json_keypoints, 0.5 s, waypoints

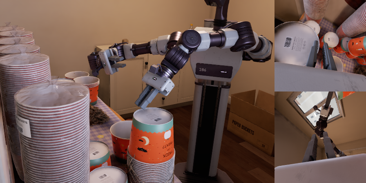R 477 -369 1146, 53 83 19, -12 30 -95, 20. L 698 -231 1053, 56 -44 -70, -55 -83 8, 16. Camera 1523 16 1444, -89 -27 -36, -30 95 3
{"right": {"points": [414.2, -468.2, 1123.0, 479.7, -374.7, 1165.1, 475.0, -362.9, 1127.2]}, "left": {"points": [630.3, -177.7, 1136.7, 687.6, -245.6, 1054.0, 707.5, -215.8, 1051.2]}}

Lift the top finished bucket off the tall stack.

{"right": {"points": [414.2, -469.3, 1123.4, 479.3, -375.6, 1165.5, 474.8, -363.9, 1127.5]}, "left": {"points": [631.9, -178.7, 1127.9, 688.0, -246.2, 1044.0, 708.0, -216.4, 1041.2]}}
